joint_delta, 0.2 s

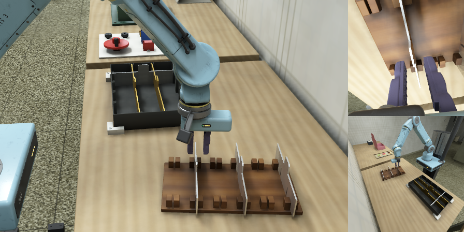R joints 16 38 17 105 -28 46 -83, 563 -34 107, 0 0 -100, 99 -15 0, 22. Torso joints 538. Base. Camera 418 -812 635, 11 86 -49, 99 -13 1

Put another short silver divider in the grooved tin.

R497512497502498485505500 B500500500
